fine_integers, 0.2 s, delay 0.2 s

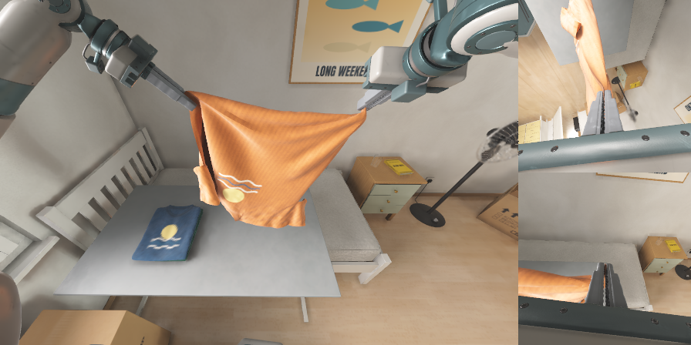R 597 -211 773, 77 0 -64, -3 -100 -3, 5. L 600 238 758, 26 -62 -74, 97 16 20, 3. Base. Camera 141 9 921, 76 7 -65, 9 -100 0
59743,-21074,77264,-28359,618,-13201,468,60045,23841,75813,16478,18099,-3970,272,0,0,0

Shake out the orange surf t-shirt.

59713,-21090,77270,-28367,600,-13209,283,60042,23858,75837,16456,18090,-3946,0,1,0,-1
